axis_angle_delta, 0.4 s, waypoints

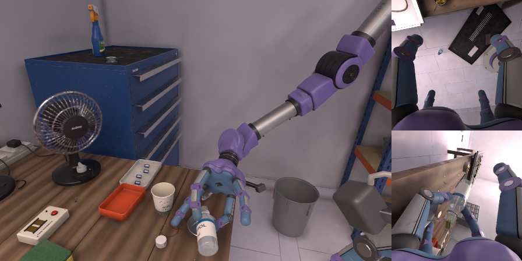R 744 -152 687, 66 67 -34, 60 -20 77, 36, tips 0 -27 178, 115 0 177, 0 28 178, -116 0 176. L 736 258 892, 0 0 -100, 0 -100 0, 195, tips 0 110 179, 110 0 179, 0 -110 179, -110 0 179. Camera 947 247 1132, -35 -84 -41, -93 38 2

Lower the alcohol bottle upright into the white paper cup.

right position: 0.0 0.0 0.1; rotation: -0.29 -0.92 0.24 0.1; gripper: 2.1; thumb: 0.0 1.4 -0.7; index: 0.1 0.0 0.0; middle: 0.0 -2.1 -1.1; ring: 0.0 0.0 0.0
left position: 0.0 0.0 0.0
